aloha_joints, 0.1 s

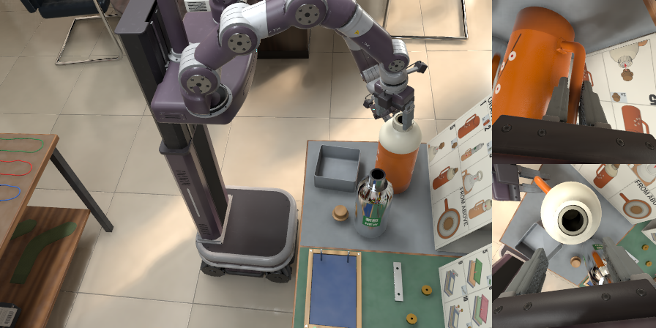R joints -8 47 11 79 0 36 139, 562 -115 342, 11 2 -99, 75 -66 7, 80. L joints -5 93 8 55 -70 -40 29, 608 9 130, 45 -64 -62, 81 58 -1, 19. Torso joints 917. Base. Camera 423 -1042 1344, -20 58 -79, 98 16 -13
[-0.082, 1.629, 0.143, 0.962, -1.225, -0.693, 0.499, 0.21, -0.146, 0.826, 0.196, 1.377, 0.007, 0.625, 2.426, 0.85, 0.917, 0.000, 0.000, 0.000]

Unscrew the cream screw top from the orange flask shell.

[-0.082, 1.629, 0.143, 0.962, -1.226, -0.693, 0.501, 0.08, -0.171, 0.956, 0.125, 1.202, 0.005, 0.778, 2.682, 0.85, 0.917, 0.000, 0.000, 0.000]
